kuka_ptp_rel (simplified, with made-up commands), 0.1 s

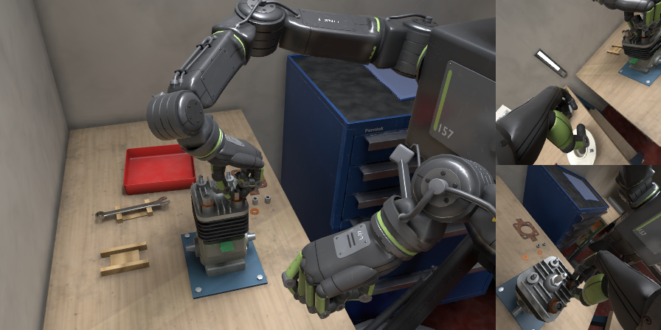R joints 101 22 -107 72 126 -111 -142, 449 -157 204, -1 0 -100, -98 -20 1, 11, tips 15 33 124, 24 60 125, 6 59 126, -10 40 66, -21 39 60. L joints 100 54 -93 128 67 -68 57, 435 136 233, 0 0 -100, -92 39 0, 18, tips 17 -23 106, 17 -70 108, 6 -44 74, -10 -40 66, -21 -39 60. Torso joints 432. Base. Camera 666 440 706, -31 -76 -57, -93 38 0

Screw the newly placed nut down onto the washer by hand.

R: PTP_REL {A1 -0.26, A2 1.27, A3 0.63, A4 0.09, A5 1.36, A6 1.57, A7 3.93}
R: GRIP(3.6)
R: SET_thumb({thumb_x 0.0, thumb_y 1.2, thumb_z 0.1})
R: SET_index({index_x 0.0, index_y -1.3, index_z 0.0})
R: SET_middle({middle_x 0.0, middle_y -2.7, middle_z 0.0})
L: GRIP(18.5)
